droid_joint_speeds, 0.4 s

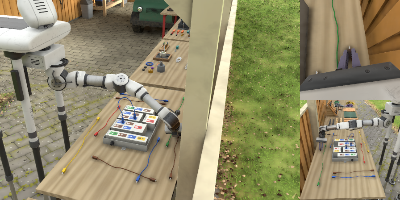R joints -17 92 118 48 105 85 -133, 936 86 24, 9 60 -79, 98 9 18, 12. Torso joints 684. Base. Camera 1152 -1315 1026, -24 84 -48, 96 28 2

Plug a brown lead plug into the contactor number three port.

[-0.22, 0.18, -0.18, 0.14, -0.28, 0.22, 0.43, 1.00, 0.000, 0.000, 0.000, 0.000]
